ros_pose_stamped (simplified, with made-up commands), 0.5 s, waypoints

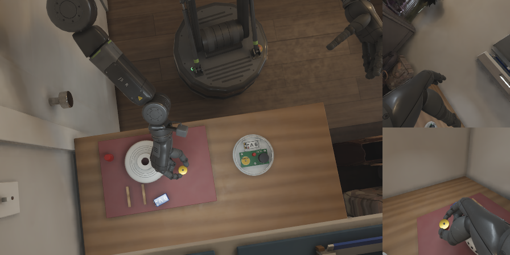R 577 -388 903, 51 42 -75, 65 -76 0, 13, tips 15 26 124, 16 63 126, 7 44 63, -10 42 56, -22 41 52. L 455 72 1162, 65 -76 -5, -76 -65 4, 96, tips 15 12 123, 21 -106 124, 4 -106 125, -13 -107 122, -28 -104 102. Base. Camera 576 -360 1826, -12 4 -99, 30 95 0
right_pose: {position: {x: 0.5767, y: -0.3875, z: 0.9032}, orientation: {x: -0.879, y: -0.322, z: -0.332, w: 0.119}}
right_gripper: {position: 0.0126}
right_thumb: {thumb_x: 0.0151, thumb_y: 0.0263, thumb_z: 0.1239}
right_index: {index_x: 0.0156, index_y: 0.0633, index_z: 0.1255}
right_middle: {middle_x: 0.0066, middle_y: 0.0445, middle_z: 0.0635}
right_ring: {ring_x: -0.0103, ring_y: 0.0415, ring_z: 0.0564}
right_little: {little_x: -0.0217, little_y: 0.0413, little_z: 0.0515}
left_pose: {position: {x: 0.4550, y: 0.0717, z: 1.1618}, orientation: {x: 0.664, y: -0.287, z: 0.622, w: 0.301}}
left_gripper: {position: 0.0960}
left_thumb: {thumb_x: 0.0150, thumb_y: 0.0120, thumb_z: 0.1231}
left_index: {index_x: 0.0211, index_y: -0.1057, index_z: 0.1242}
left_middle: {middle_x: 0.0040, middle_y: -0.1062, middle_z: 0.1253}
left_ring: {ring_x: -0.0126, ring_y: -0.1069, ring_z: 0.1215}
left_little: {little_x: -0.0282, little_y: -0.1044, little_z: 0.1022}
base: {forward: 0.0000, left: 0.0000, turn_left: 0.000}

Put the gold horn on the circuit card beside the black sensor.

right_pose: {position: {x: 0.5973, y: -0.2652, z: 0.9021}, orientation: {x: -0.831, y: -0.430, z: -0.315, w: 0.162}}
right_gripper: {position: 0.0000}
right_thumb: {thumb_x: 0.0158, thumb_y: 0.0369, thumb_z: 0.1215}
right_index: {index_x: 0.0165, index_y: 0.0518, index_z: 0.1222}
right_middle: {middle_x: 0.0066, middle_y: 0.0450, middle_z: 0.0629}
right_ring: {ring_x: -0.0104, ring_y: 0.0426, ring_z: 0.0557}
right_little: {little_x: -0.0215, little_y: 0.0418, little_z: 0.0510}
left_pose: {position: {x: 0.4552, y: 0.0716, z: 1.1616}, orientation: {x: 0.663, y: -0.288, z: 0.622, w: 0.300}}
